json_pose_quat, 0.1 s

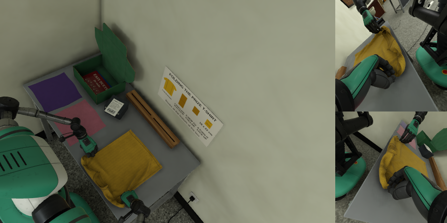R 340 -185 17, 0 0 -100, 8 100 0, 0, tips 16 45 121, 21 58 124, 4 57 123, -13 56 122, -28 58 109. L 330 182 18, 0 0 -100, -9 100 0, 2, tips 16 -41 122, 21 -57 124, 4 -59 124, -13 -57 122, -27 -59 109. Base. Camera 45 -425 1534, 48 31 -82, 74 -64 19
{"right": {"position": [0.340, -0.185, 0.017], "rotation": [0.002, 0.042, 0.999, 0.000], "gripper": 0.000, "thumb": [0.016, 0.045, 0.121], "index": [0.021, 0.058, 0.124], "middle": [0.004, 0.057, 0.123], "ring": [-0.013, 0.056, 0.122], "little": [-0.028, 0.058, 0.109]}, "left": {"position": [0.330, 0.182, 0.018], "rotation": [0.001, -0.047, 0.999, 0.000], "gripper": 0.002, "thumb": [0.016, -0.041, 0.122], "index": [0.021, -0.057, 0.124], "middle": [0.004, -0.059, 0.124], "ring": [-0.013, -0.057, 0.122], "little": [-0.027, -0.059, 0.109]}, "base": [0.000, 0.000, 0.000]}

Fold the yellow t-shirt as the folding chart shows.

{"right": {"position": [0.340, -0.186, 0.015], "rotation": [0.001, 0.042, 0.999, -0.002], "thumb": [0.017, 0.049, 0.120], "index": [0.021, 0.052, 0.123], "middle": [0.004, 0.056, 0.123], "ring": [-0.013, 0.055, 0.122], "little": [-0.028, 0.057, 0.109]}, "left": {"position": [0.330, 0.183, 0.016], "rotation": [0.000, -0.048, 0.999, 0.002], "gripper": 0.000, "thumb": [0.017, -0.055, 0.117], "index": [0.021, -0.051, 0.122], "middle": [0.004, -0.055, 0.122], "ring": [-0.013, -0.056, 0.122], "little": [-0.027, -0.058, 0.109]}}
